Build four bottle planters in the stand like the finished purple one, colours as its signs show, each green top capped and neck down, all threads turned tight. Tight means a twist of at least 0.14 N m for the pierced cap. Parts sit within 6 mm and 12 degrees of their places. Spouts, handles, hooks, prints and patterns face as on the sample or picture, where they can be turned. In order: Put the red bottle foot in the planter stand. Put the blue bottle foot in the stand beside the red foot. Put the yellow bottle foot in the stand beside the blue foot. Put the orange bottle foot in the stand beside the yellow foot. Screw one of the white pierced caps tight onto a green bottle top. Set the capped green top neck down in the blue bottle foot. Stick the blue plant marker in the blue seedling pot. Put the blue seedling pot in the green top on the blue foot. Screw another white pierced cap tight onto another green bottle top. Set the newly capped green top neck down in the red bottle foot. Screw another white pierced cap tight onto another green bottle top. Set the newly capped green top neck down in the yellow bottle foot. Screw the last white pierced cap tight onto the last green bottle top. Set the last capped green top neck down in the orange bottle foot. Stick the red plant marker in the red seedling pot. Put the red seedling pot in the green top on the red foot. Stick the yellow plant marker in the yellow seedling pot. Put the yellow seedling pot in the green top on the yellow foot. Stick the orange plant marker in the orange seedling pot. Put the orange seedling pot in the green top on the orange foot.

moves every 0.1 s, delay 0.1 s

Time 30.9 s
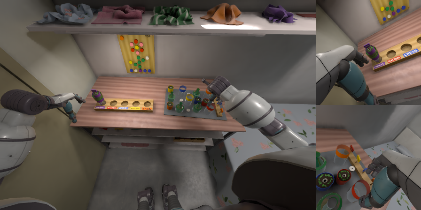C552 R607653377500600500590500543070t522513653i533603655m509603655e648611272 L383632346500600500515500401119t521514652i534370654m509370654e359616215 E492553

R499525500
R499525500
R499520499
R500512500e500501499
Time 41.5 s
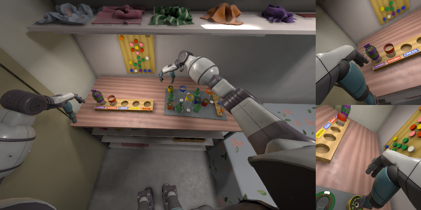C552 R526654438500600501406500533070t521513653i534603655m509603654e599599334 L383632346500600501515500401119t521514652i534370654m509370654e359616215 E492553

R562498479499493500500e542495479
R556499480499494499500e536493481
R548500483499495499500e529494484
R536499487499496500500
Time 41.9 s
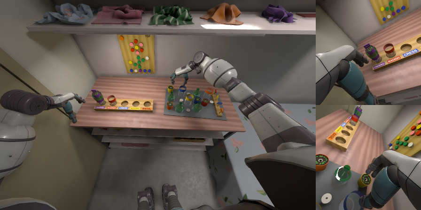C552 R550653430500600501403500524070t521513653i534603655m509603654e617598325 L382632346500600501515501401119t521514652i534370654m509370654e359616215 E492553

R526501491498497500500
R513500496
hold
hold
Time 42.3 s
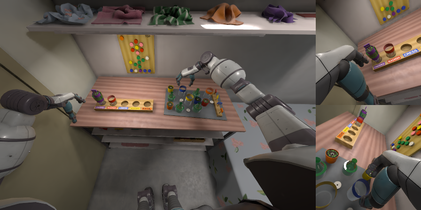C552 R560652427500600500402500520070t521513653i534603655m509603654e623597321 L382632346500600501515500401119t521514652i534370654m509370654e359616215 E492553

hold
R499505499
R498511499
R498518499
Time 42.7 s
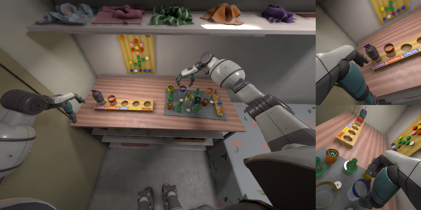C552 R559654426500600499402500520070t521513653i534603655m509603654e623597321 L383632346500600500515500401119t521514652i534370654m509370654e359616215 E492553

R498520500
R499521500
R500520500
R501515500
